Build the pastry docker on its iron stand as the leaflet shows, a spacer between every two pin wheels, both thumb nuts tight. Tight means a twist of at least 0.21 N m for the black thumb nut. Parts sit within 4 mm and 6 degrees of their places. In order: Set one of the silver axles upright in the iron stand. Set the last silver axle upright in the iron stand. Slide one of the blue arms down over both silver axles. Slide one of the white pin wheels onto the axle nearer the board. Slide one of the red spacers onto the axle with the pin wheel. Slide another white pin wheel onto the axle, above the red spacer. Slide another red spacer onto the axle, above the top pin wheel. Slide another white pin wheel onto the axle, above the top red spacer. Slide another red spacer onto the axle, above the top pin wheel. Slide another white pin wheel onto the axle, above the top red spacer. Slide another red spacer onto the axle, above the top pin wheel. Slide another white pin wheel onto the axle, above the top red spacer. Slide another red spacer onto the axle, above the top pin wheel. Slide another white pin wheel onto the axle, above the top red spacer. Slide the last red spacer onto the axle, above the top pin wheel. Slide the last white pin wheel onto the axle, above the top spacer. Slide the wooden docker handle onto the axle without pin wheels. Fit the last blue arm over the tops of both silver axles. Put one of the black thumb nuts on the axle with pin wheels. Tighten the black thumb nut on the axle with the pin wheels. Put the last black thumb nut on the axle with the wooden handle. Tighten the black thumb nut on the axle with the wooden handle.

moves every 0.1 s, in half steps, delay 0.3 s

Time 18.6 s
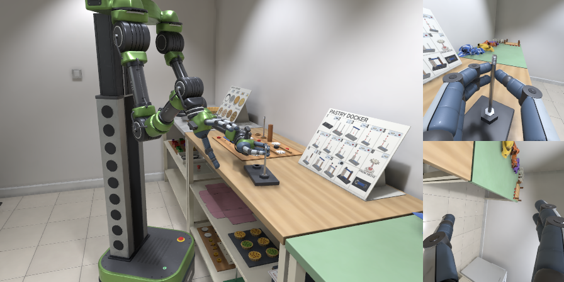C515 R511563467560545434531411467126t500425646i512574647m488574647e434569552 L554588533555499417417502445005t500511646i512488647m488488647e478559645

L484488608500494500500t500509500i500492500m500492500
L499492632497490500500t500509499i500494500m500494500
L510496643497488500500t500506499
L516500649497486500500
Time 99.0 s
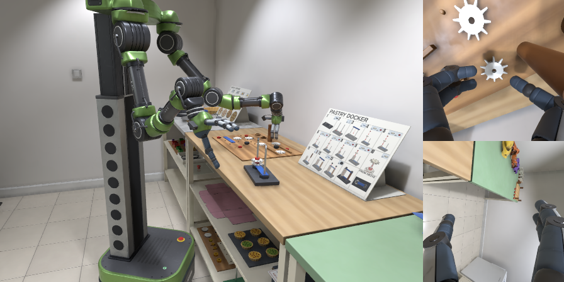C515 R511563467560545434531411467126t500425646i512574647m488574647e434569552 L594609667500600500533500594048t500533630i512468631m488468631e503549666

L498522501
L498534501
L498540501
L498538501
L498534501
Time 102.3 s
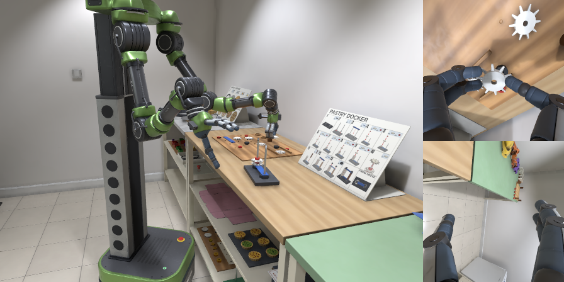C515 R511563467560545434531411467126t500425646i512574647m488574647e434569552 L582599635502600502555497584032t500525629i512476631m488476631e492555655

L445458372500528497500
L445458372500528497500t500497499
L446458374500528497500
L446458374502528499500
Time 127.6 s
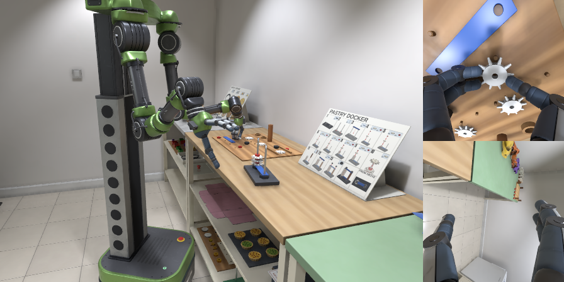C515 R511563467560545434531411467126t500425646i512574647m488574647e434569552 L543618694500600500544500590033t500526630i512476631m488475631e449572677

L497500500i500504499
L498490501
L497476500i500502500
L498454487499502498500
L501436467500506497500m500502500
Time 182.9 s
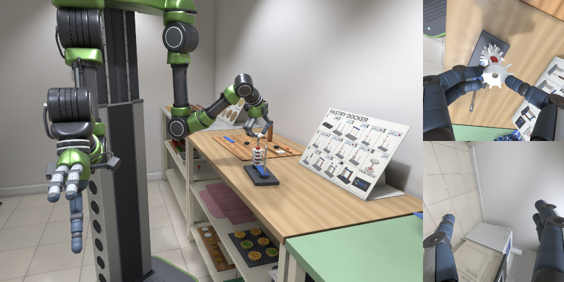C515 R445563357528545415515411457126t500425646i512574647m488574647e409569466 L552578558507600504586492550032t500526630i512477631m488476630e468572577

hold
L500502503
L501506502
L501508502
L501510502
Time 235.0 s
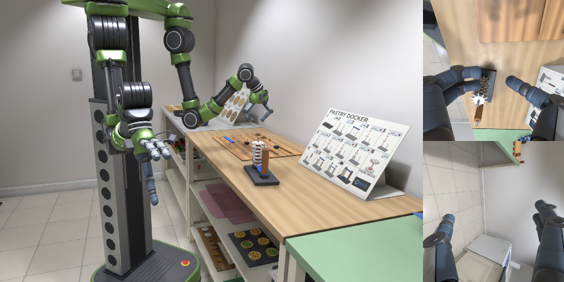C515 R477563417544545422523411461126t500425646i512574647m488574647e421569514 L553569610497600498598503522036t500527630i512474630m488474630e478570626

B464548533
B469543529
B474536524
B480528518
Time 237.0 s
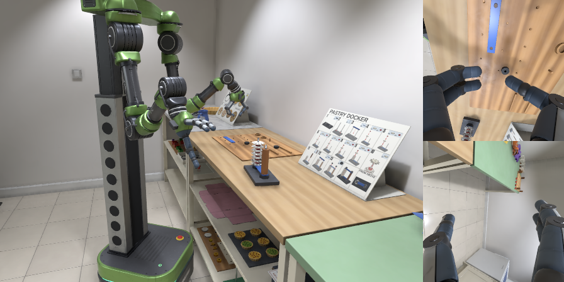C515 R494563467555545430528411465126t500425646i512574647m488574647e424569558 L535583679497600497594504534034t500526630i512475630m488475630e447572681

L463600558502502499500
L473580541
L483552524502502499500
hold
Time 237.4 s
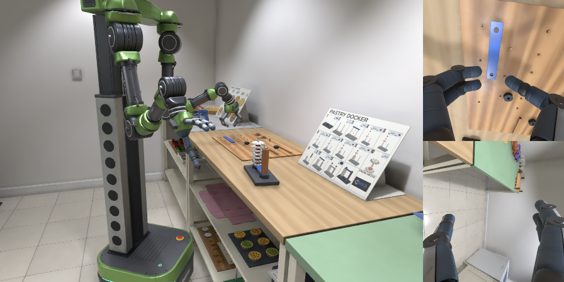C515 R494563467555545430528411465126t500425646i512574647m488574647e424569558 L528603691497600498594504533034t500526630i512475630m488475630e432571681

hold
hold
hold
L500514500
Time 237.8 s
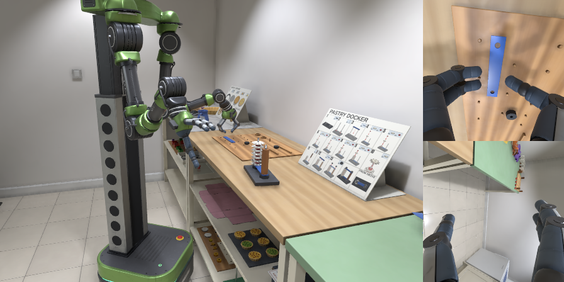C515 R494563467555545430528411465126t500425646i512574647m488574647e424569558 L527608693497600499595503532034t500526630i512475630m488475630e428571680

L500530497
L500544497
L499546498
L500542500
L497534500
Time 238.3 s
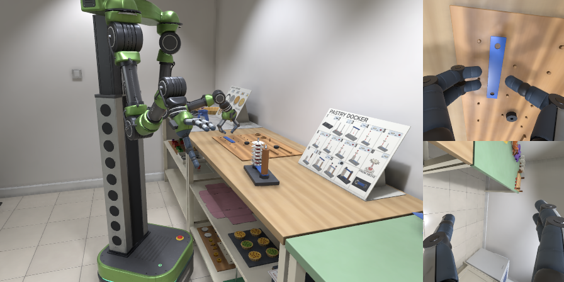C515 R494563467555545430528411465126t500425646i512574647m488574647e424569558 L527610693497600499595503532034t500526630i512475630m488475630e427571681

L497524500
hold
hold
hold
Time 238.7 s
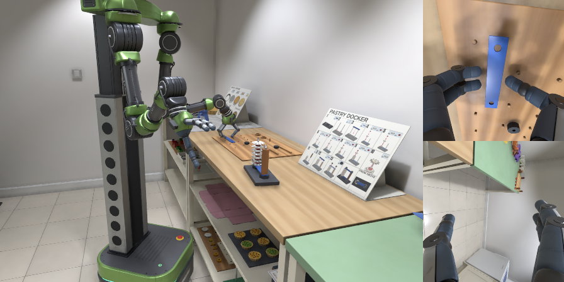C515 R494563467555545430528411465126t500425646i512574647m488574647e424569558 L527617693497600499595504532034t500526630i512475630m488475630e426571680

Lt500496500i500504500m500504500
Lt500495500i500505500m500505500
Lt500495500i500505500m500505500
Lt500495500i500505500m500505500
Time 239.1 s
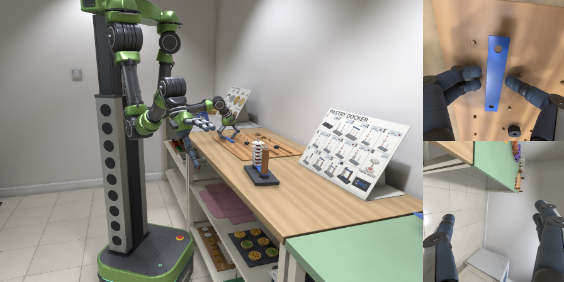C515 R494563467555545430528411465126t500425646i512574647m488574647e424569558 L527618692497600499595503532032t500525629i512476630m488476630e426571680

Lt500496500i500505500m500505500
Lt500496500i500505500m500505500
Lt500498501i500500501m500505500
Lt500499499i500501499m500501499
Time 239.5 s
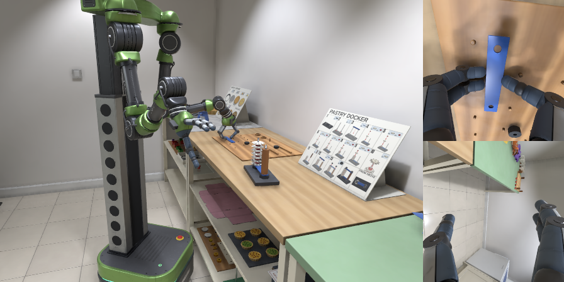C515 R494563467555545430528411465126t500425646i512574647m488574647e424569558 L527618692497600499595503532019t500519629i512482630m488482630e426571680

L500502503t500497498i500502498m500502498
hold
Lt500496499i500503499m500503499
Li500504499m500504499
hold
Lt500496498i500505498m500505498
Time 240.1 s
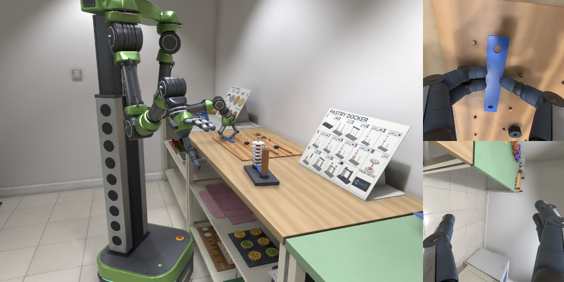C515 R494563467555545430528411465126t500425646i512574647m488574647e424569558 L527618692497600499595503532017t500517628i512483630m488483630e426571680

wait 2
L498492501
L498480501
L500460503t500496499
L500440500i500504498m500504498
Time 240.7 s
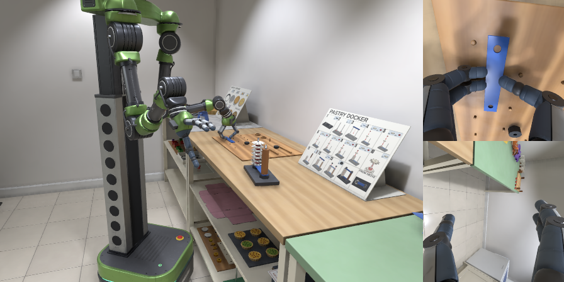C515 R494563467555545430528411465126t500425646i512574647m488574647e424569558 L527618692497600499595503532016t500516628i512483631m488483631e426571680

L500422497t500496498
L502412486i500503499m500503499
L506412461
L511422430500502500500
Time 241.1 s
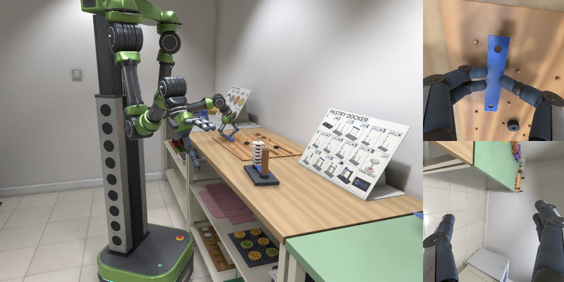C515 R494563467555545430528411465126t500425646i512574647m488574647e424569558 L527612693497600499595503532016t500517629i512484630m488484631e427571681

L516438400500504500500
L521450379500506500500
L522460366
L524466359500506500500
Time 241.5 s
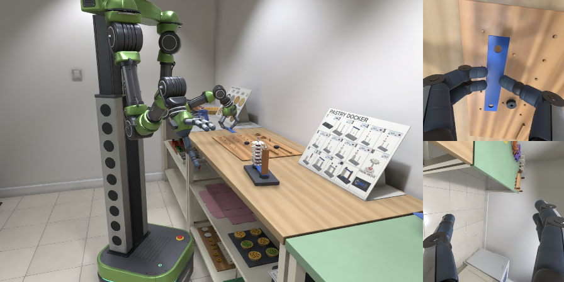C515 R494563467555545430528411465126t500425646i512574647m488574647e424569558 L528599686497600499595503532016t500517629i512484631m488483631e433571682

L523470358
L525470356499506498500
L523470358
L525468356497506500500
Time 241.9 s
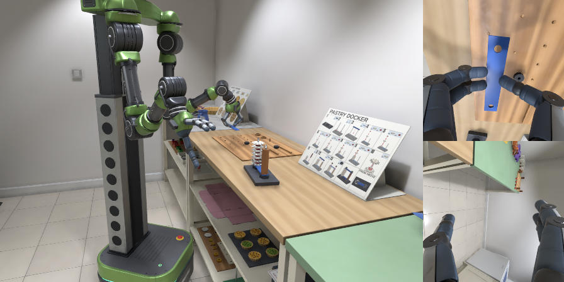C515 R494563467555545430528411465126t500425646i512574647m488574647e424569558 L532592665497600500596502529016t500516629i512483631m488483631e443572682

L523470358497506500500
L523470358499506498500
L523470358499506498500
L523468358499506498500
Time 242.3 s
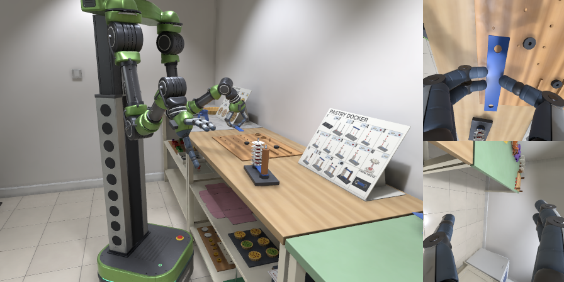C515 R494563467555545430528411465126t500425646i512574647m488574647e424569558 L536588642498600500596502526016t500516629i512483631m488483631e455571674

L523468358499506498500
L523468358499506498500
L523468358499506498500
L523468358499506498500
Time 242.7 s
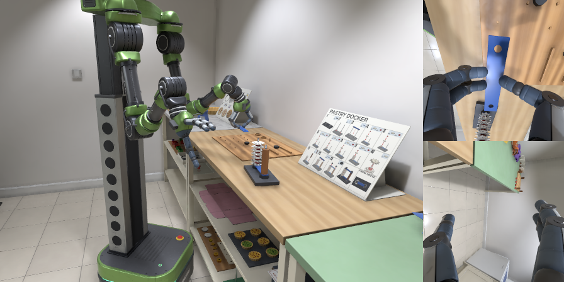C515 R494563467555545430528411464126t500425646i512574647m488574647e424569558 L540583620499600500597501523016t500516629i512483631m488483631e466567662

L524470359499506498500
L524470359499506498500
L524468359499506498500
L524468359497506500500
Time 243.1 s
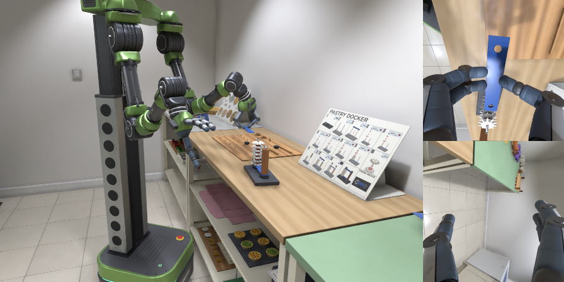C515 R494563467555545430528411464126t500425646i512574647m488574647e424569558 L545578594499600501598501520016t500516629i512483631m488483631e475560647

L524468359497506500500
L523472360499506498500
L521484369
L519502383499504498500
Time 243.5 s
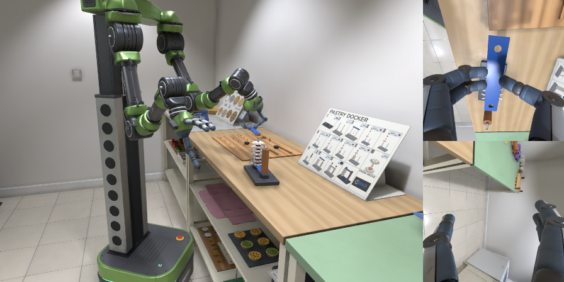C515 R494563467555545430528411464126t500425646i512574647m488574647e424569558 L549574574499600501599501517016t500516629i512483631m488483631e482548632

L514524416
L508538450
L502534479496502498500
L501520494
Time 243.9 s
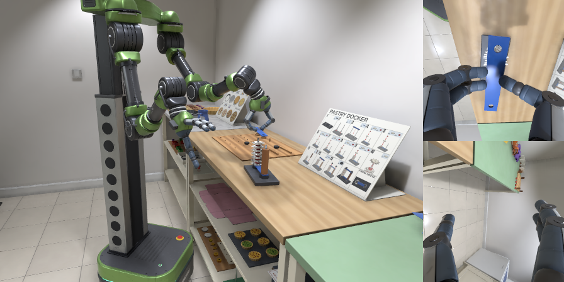C515 R494563467555545430528411464126t500425646i512574647m488574647e424569558 L552573553499600501599500514016t500516629i512483631m488483631e487532619

hold
hold
hold
hold
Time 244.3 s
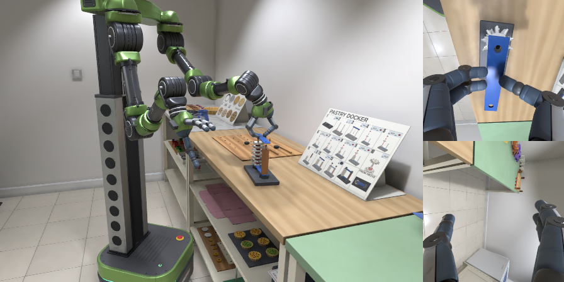C515 R494563467555545430528411465126t500425646i512574647m488574647e424569558 L553578548500600500599500514016t500516629i512483631m488483631e487531617

L500502503
L501506504497500500500
L499510506
L499510506
L498510504
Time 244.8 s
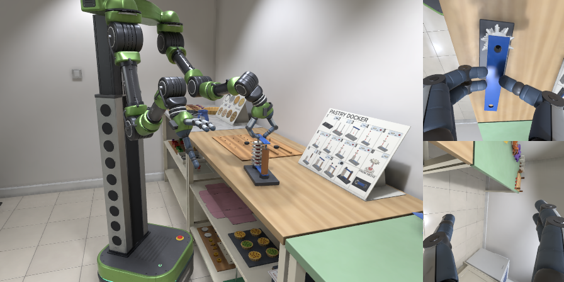C515 R494563467555545430528411464126t500425646i512574647m488574647e424569558 L553578548500600500599500513016t500516629i512483631m488483631e487531618

L500510503
L500512503
L500512503
L498512504
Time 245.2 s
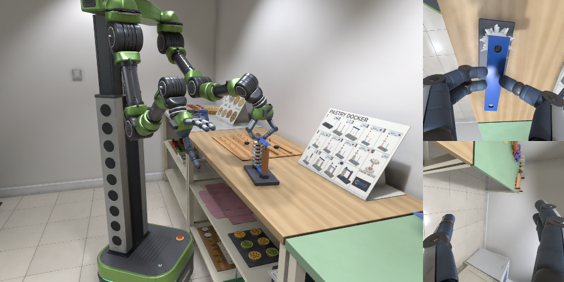C515 R494563467555545430528411465126t500425646i512574647m488574647e424569558 L553580548500600499599500513016t500516629i512483631m488483631e487532618

L498512504
L498512504
L497512502
hold
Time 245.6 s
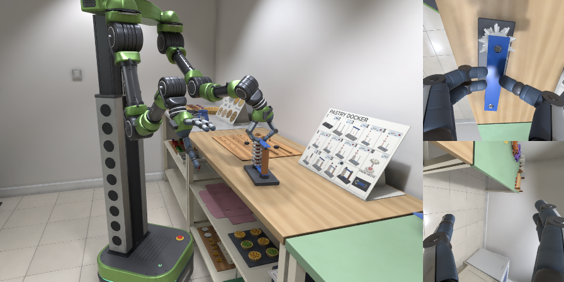C515 R494563467555545430528411464126t500425646i512574647m488574647e424569558 L553582548500600499599500513016t500516629i512483631m488483631e487532618

hold
hold
hold
Lt500497498i500502499m500502499
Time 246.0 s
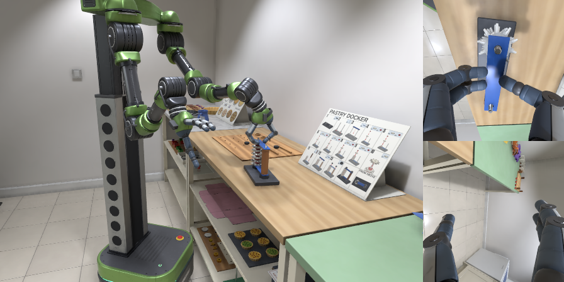C515 R494563467555545430528411464126t500425646i512574647m488574647e424569558 L553584548500600499599500513016t500516629i512483631m488483631e486532618

L500492503t500499500i500501500m500501500
L500472503t500501500i500499500m500499500
L500446507t500502500i500498500m500498500
L504416519500494500500t500504500i500496500m500496500
L512404538500488500500t500510501i500490500m500490500
L526426570500476500500
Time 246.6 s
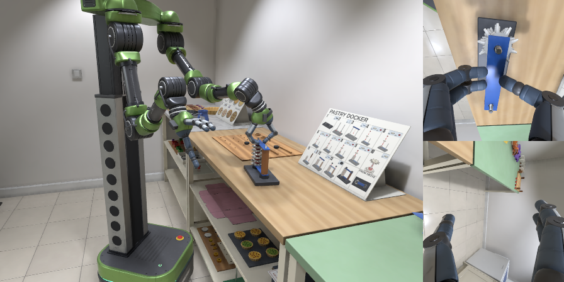C515 R494563467555545430528411464126t500425646i512574647m488574647e424569558 L553581548500600499599500513017t500517629i512483631m488483631e487532618

L538462601500466500500
L544504623501460502500t500503500
L549530630501458502500
L549546633501456502500
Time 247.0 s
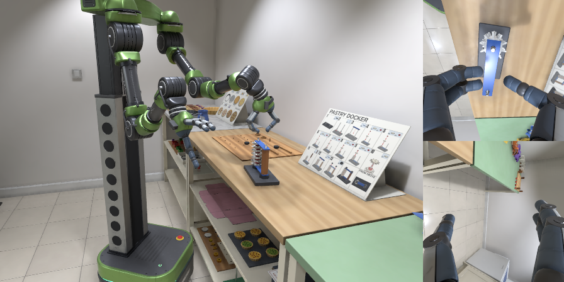C515 R494563467555545430528411464126t500425646i512574647m488574647e424569558 L557569557501600498597500523035t500526630i512474631m488474631e488534621

L549550630502456499500
L549552630502456499500
L549552630502456499500
L547554631501456502500
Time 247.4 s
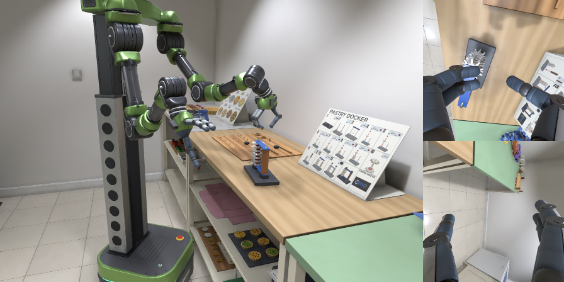C515 R494563467555545430528411465126t500425646i512574647m488574647e424569558 L565575577500600499589500545038t500528629i512473631m488473631e491541631

L547552631501456502500
L549554630500456500500
L549552630500456500500
L547554631500456500500
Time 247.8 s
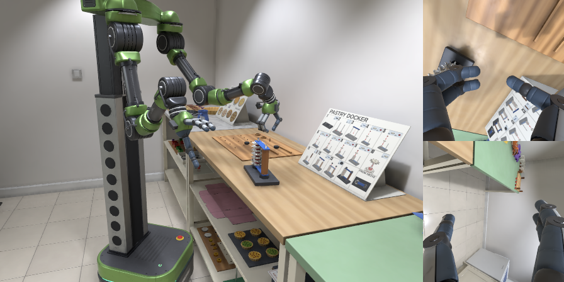C515 R494563467555545430528411464126t500425646i512574647m488574647e424569558 L571583594500600499578500563038t500528629i512473631m488473631e494545640

L549552630500456500500
L549552630503456500500
L549552630503456500500
L548552628502456499500
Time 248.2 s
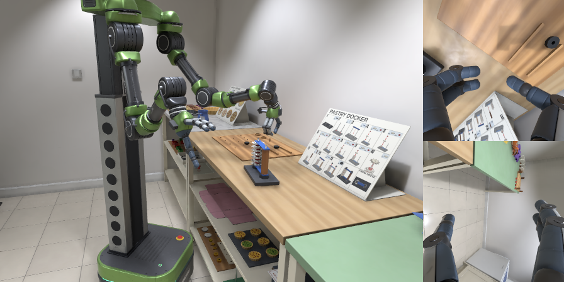C515 R494563467555545430528411464126t500425646i512574647m488574647e424569558 L579591614500600499560501580038t500528629i512473631m488473631e497547648

L545550621500460500500
L536548598500468500500
L524544571500476500500
L512530541
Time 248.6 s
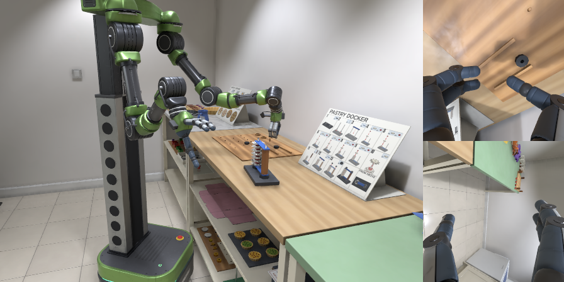C515 R494563467555545430528411465126t500425646i512574647m488574647e424569558 L588601637500600500537500593038t500528629i512473631m488473631e502546656

hold
hold
hold
L497500502
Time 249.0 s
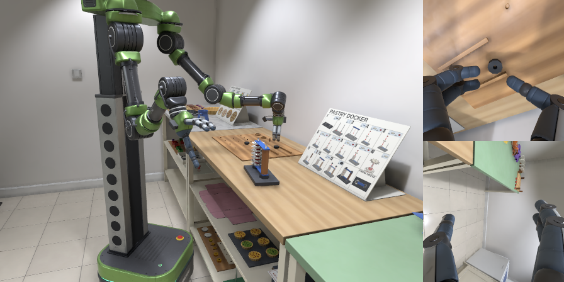C515 R494563467555545430528411465126t500425646i512574647m488574647e424569558 L592606645500600500527500596038t500528629i512473631m488473631e506544659

hold
L498510501
L498526501
L497538500
L497542500
